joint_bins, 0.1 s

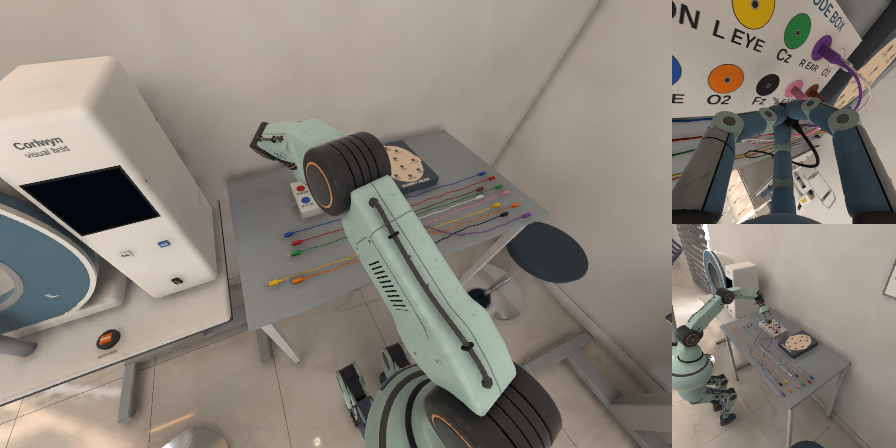R joints -13 47 59 -42 79 117, 606 -17 92, -1 -64 -77, 0 -77 64, 4, tips 0 -6 144, 11 5 145, -11 4 145. Torso joints 208. Base. Head -22 52. Camera 46 182 629, 57 -23 -79, -37 -93 0

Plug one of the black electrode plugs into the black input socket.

128 128 128 128 128 128 0 128 128 128 128 128 128 128 128 128 128 128 128 128 128 128
